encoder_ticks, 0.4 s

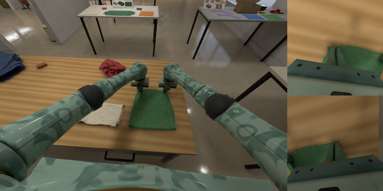R joints 62 4 -59 42 70 -89 -120, 604 -106 856, 16 0 -99, -1 -100 0, 4. L joints 63 0 -62 40 70 -88 -119, 597 67 856, 16 -1 -99, -2 -100 1, 6. Torso joints 393. Base. Camera 120 6 1422, 60 5 -80, 8 -100 0
2755,2092,1373,2527,2845,1032,682,4,2764,2043,1345,2501,2845,1045,696,6,393,0,0,2048

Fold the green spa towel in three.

2701,2190,1353,2772,2791,1004,813,2,2716,2137,1321,2743,2788,1015,832,0,393,0,0,2048
